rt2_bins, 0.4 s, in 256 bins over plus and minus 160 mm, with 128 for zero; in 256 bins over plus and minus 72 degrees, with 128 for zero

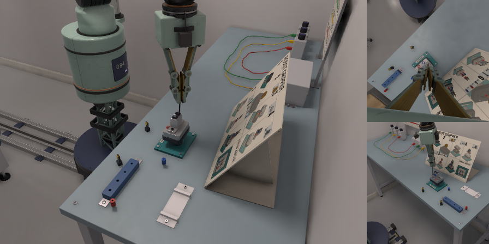R 633 -380 174, 4 -5 -100, 76 65 0, 3. Camera 928 -1038 629, -31 73 -61, 91 41 2

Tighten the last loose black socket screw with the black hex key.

0 128 128 128 128 128 111 255
